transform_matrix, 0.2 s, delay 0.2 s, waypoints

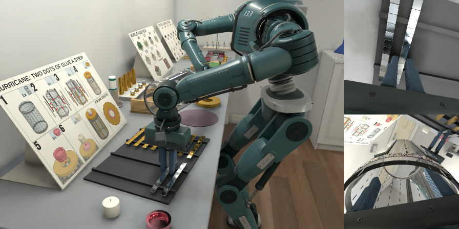R 369 266 157, 50 87 -1, -67 38 -63, 82. L 384 531 26, 0 0 -100, 94 -33 0, 14. Base. Camera 332 1167 459, 6 -92 -40, -100 -6 0
right matrix: 0.546 -0.674 0.498 0.369 -0.322 0.380 0.867 0.266 -0.773 -0.634 -0.010 0.157; gripper: 0.082
left matrix: 0.331 0.944 -0.004 0.384 0.944 -0.331 0.002 0.531 0.001 -0.004 -1.000 0.026; gripper: 0.014
base: 0.000 0.000 0.000

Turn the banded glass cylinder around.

right matrix: 0.551 -0.669 0.498 0.369 -0.312 0.388 0.867 0.266 -0.774 -0.634 0.005 0.159; gripper: 0.110
left matrix: 0.328 0.945 -0.003 0.386 0.945 -0.328 0.002 0.526 0.001 -0.004 -1.000 0.065; gripper: 0.007
base: 0.000 0.000 0.001
